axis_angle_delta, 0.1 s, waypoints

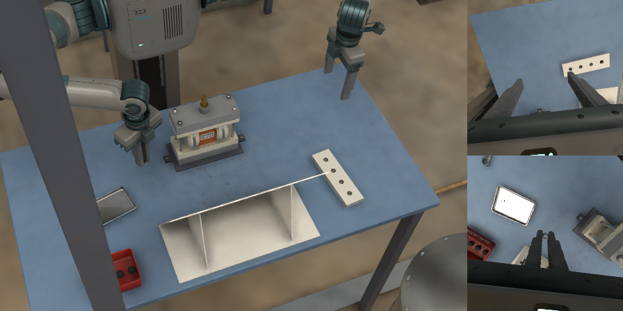R 539 -194 1038, 0 0 -100, -46 89 0, 12. L 538 398 1119, 0 0 -100, 100 -3 0, 98. Base. Camera 1532 -394 2420, -53 26 -81, 39 92 3

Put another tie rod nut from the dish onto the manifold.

right position: -0.3 4.5 3.0; rotation: 0.00 0.00 1.00 31.7; gripper: 0.7
left position: 0.0 0.0 0.0; rotation: -0.02 -0.64 -0.77 0.4
base: 0.0 0.0 0.0
